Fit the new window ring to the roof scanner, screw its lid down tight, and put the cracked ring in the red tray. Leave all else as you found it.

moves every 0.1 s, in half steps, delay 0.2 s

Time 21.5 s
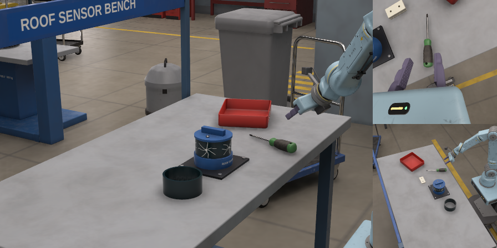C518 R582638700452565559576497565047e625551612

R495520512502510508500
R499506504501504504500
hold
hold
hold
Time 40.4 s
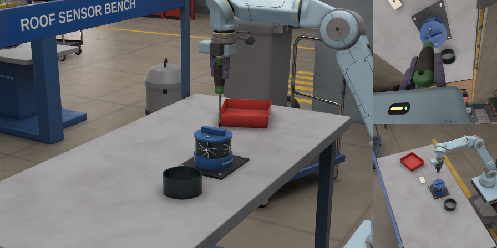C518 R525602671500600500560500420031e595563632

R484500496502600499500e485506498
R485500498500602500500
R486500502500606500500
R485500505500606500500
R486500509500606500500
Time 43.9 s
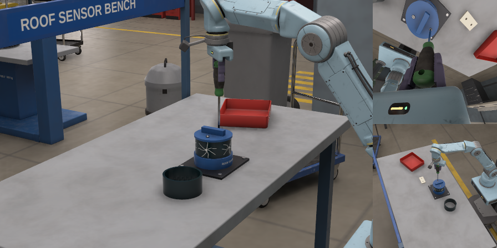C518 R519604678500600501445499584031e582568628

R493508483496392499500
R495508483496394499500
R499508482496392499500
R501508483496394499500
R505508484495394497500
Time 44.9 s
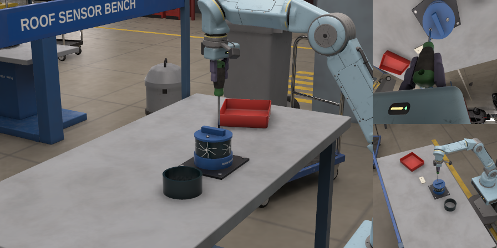C518 R520604671499600502441501419031e590564630

R516508497496396495500
R515508502496396495500
R516508505497398497500e517500520
R515508508499398496500e515502522
R512508511499398496500e510504520
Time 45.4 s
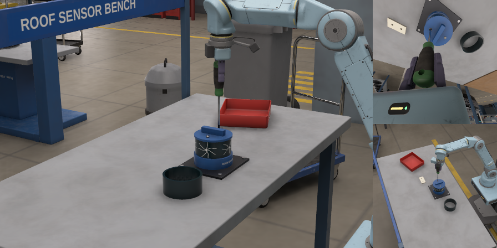C518 R523604671499600501535501406031e596563632

R509508514498400494500e504506520
R505500511499428496500
R504490505499468498500
R501486497499518498500
R497490490499564498500
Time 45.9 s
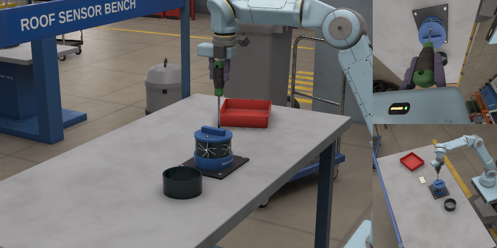C518 R526604673499600500591501459031e598563636

R493498490500590500500
R491500490502598499500
R489500491502598499500
R486500494500600500500
R486498496500600500500
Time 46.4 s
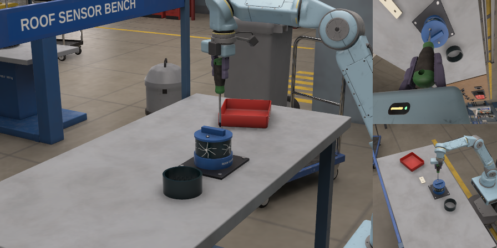C518 R524602671501600500543500410031e594563632

R485500498502602499500
R485500500502604499500
R485500505500606500500
R486500509500606500500
R488500510501606502500
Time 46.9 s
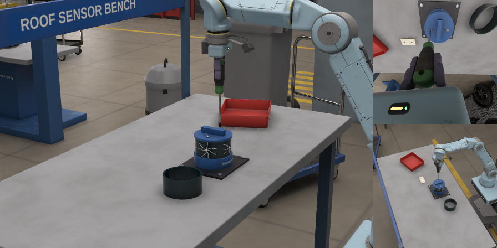C518 R520602671501600500441500419031e589565630

R491500513500606500500
R494500514500606500500
R496502516502606499500e489508504
R500500515502604499500
R503500516500606500500
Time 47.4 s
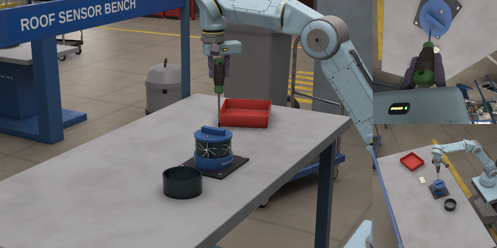C518 R517602674500600500400500497031e584567630

R504500513500604500500
R510498512501606502500
R512500511501606502500
R513498509500606500500
R514498506500604500500
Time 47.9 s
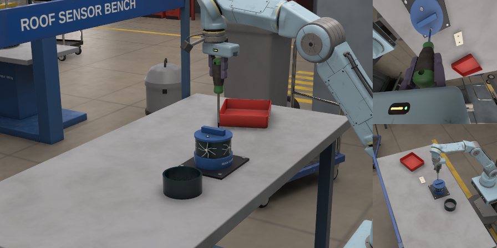C518 R519602678500600500453500588031e582568628

R516500504502600499500
R515500500502588499500
R508502500500566500500
R504504501500534500500
R502508499
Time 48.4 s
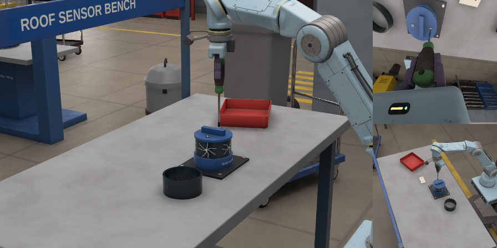C518 R523602679500600500531500595031e582567624

R499512498
R500512500
R500508500
R500508500500500500500
hold
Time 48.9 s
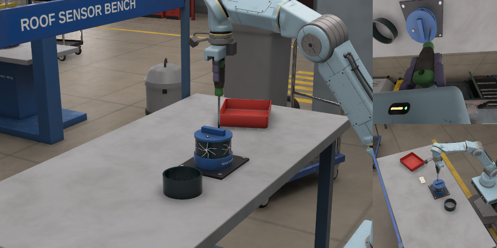C518 R523604678500600500540500592031e582566624

hold
R494508502499472498500
R488508502499440498500
R485508500500414500500
R485508498498400501500
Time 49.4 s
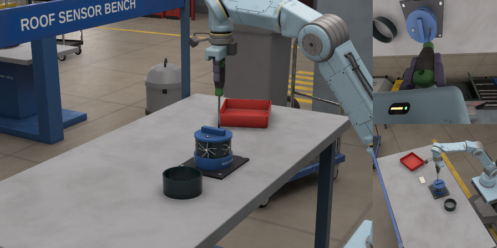C518 R522604679500600500519500598031e582567625

R484508495498394501500
R483508493497392499500
R486508488497392499500
R490508486497392499500
R493508483496392501500
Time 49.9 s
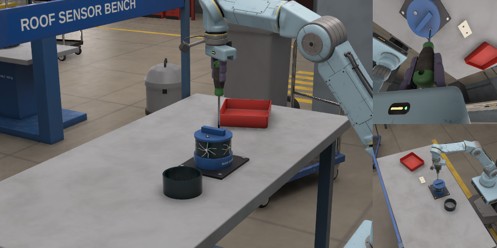C518 R519604677500600501437499578031e582568628

R495508483496392499500
R497508482495392497500
R503508482496392499500
R507508483496394499500
R508508485495392497500e521494512
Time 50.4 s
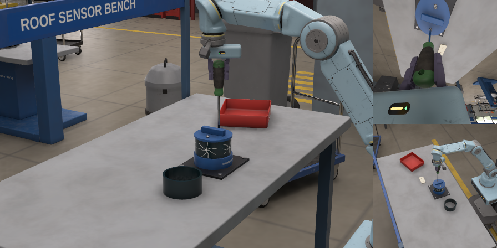C518 R518604674500600501401500488031e586566629

R510508486496394495500
R514508490495392497500
R516508491497396497500
R515508495496398495500
R516508499496398495500
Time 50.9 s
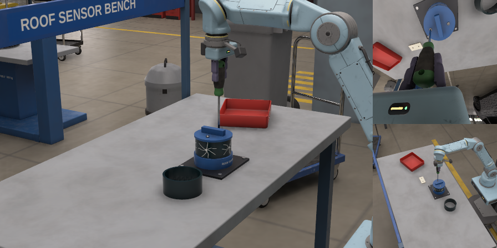C518 R520604671499600501458501409031e592563630

R518508503496396495500
R516508505497398497500
R515508508497398497500
R512508511498400494500
R510508512499400496500
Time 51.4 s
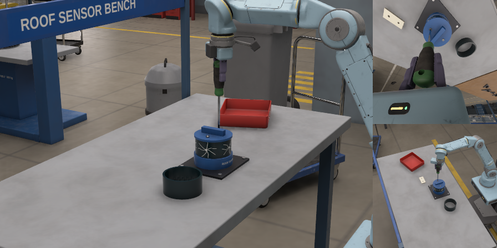C518 R525604671498600501558502418031e597562633

R507502510499424496500
R504492507499462496500
R500486500499512496500
R498490492500560500500
R492498488500586500500
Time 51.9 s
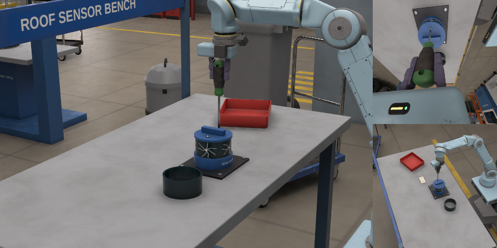C518 R526602673500600500589500453031e597563635

R490500488500598500500
R489498491502602499500e489502493
R487498493502602499500
R486500496500602500500
R485500498500600500500
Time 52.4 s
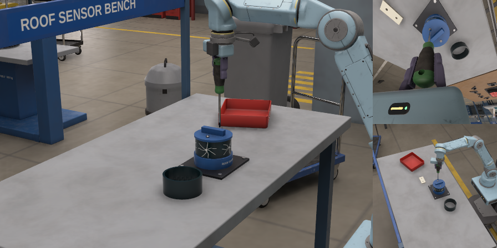C518 R523602671500600500518500402031e594563632

R485500500500602500500
R485500505500606500500
R488500508502606499500
R488500510502604499500
R491500511500606500500
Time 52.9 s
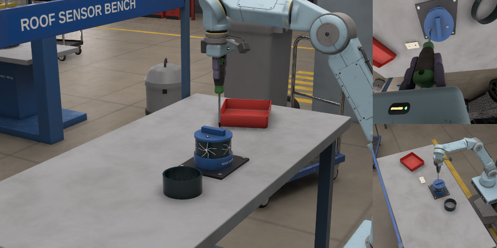C518 R520602671500600500435500424031e588565630

R492500515500606500500
R496500516500606500500
R498500515500606500500
R503500516502606499500
R506500513502606499500
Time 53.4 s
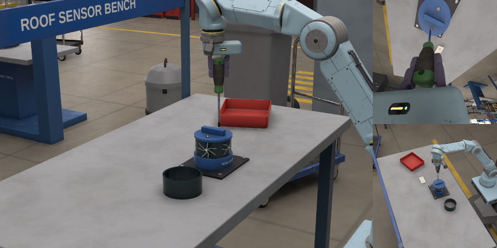C518 R518602675500600499401500515031e583568630

R510500512501606502500
R510500512501606502500
R514498510500606500500
R514498506500606500500e504494492
R516500504502602499500
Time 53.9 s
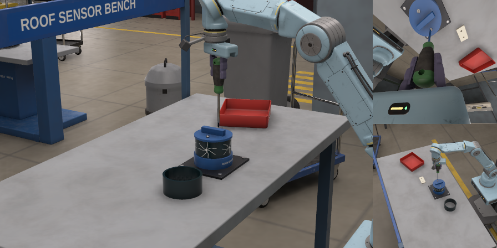C518 R520602678500600500460500592031e581568627

R513500500500588500500
R508500498500568500500
R506504500500538500500
R504508499
R500512500
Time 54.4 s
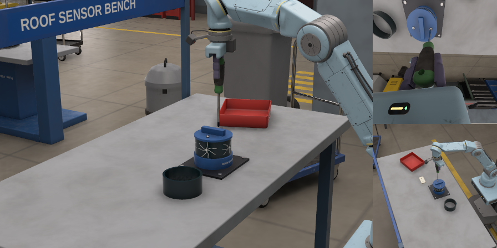C518 R523602679500600500538500592031e582567625

R500512500500500500500
R500510500
hold
hold
R494508502500470500500
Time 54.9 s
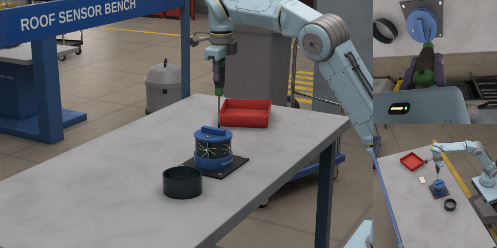C518 R523604679499600500540500592031e583566624

R490508501500440500500
R485508500500416500500
R482508497500400500500
R484508495499392498500
R483508493497392499500
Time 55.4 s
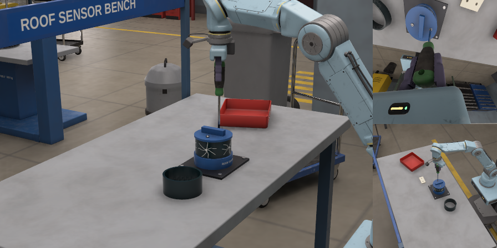C518 R521604679499600501492499600031e582567627

R486508490498394501500
R490508486498392501500
R493508483497392499500
R495508483496392499500
R499508482496392499500
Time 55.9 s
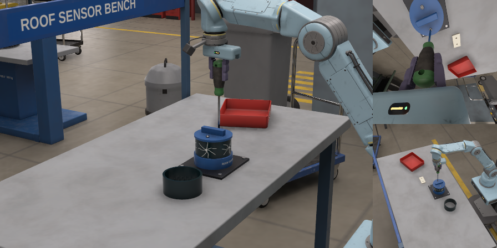C518 R518604676499600501411499546031e584567629

R501508483496390499500
R505508482497392497500
R508508485497392497500
R510508486495392497500
R514508490495394497500
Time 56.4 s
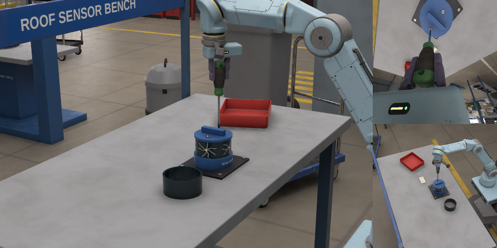C518 R519604672499600502420500441031e588565629

R517508493497394497500e523496514
R515508495497394497500e520498517
R516506499496396495500
R515506502497396497500
R516506505497398497500
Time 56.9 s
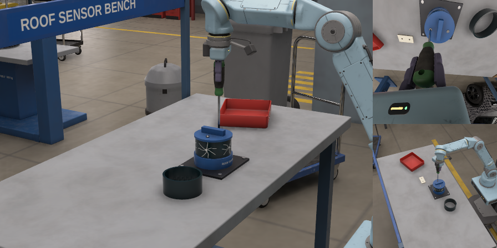C518 R522604670499600501496501400031e594563631

R515506508497396497500
R512508511499398496500
R510508512499402496500
R505500511499426496500
R504490505499466496500
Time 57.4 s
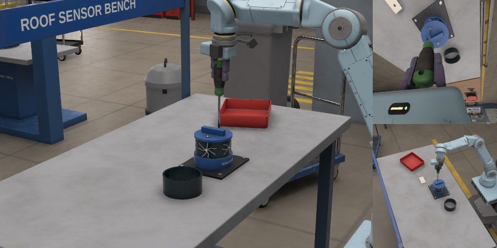C518 R525604672499600501580502439031e598563635

R501486497499518498500
R498490492499564498500
R493498490500588500500
R490500488500598500500
R490498488502602499500
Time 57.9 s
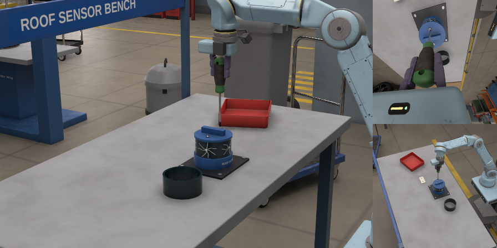C518 R525602672500600500568500427031e596563634

R486500494502602499500
R484500496500600500500
R485500498500602500500
R485500500500604500500e484508501
R485500505502604499500
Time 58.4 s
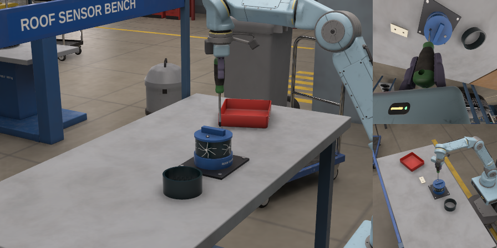C518 R522602670500600500487500401031e591564631

R486500510500604500500
R488500510500604500500
R493500513500606500500
R491500513500608500500
R496498514502606499500
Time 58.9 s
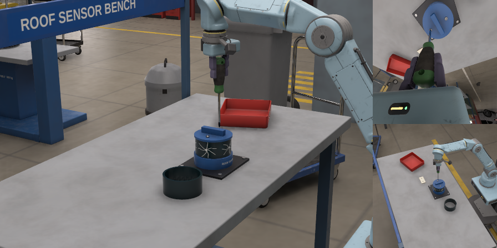C518 R518602673500600499406500467031e586567630

R500500515502604499500
R503500516500606500500
R505500515500606500500
R509500514500606500500
R512498511501606502500
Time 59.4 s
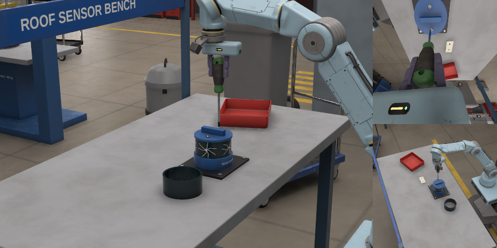C518 R518602677500600500422501563031e582569630

R513500509503606501500
R516500505502604499500
R516500504500600500500
R513500500500586500500
R510500499500564500500
